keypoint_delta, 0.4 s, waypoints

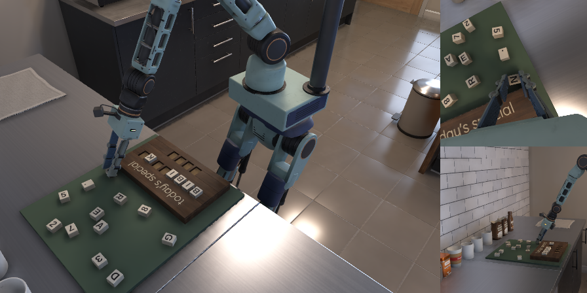R -321 760 801, -38 88 -28, -59 0 81, 29. Base. Camera 806, 1 65 76, 100 -1 0

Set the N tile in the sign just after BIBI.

R514458507519501495514500470 B500500500
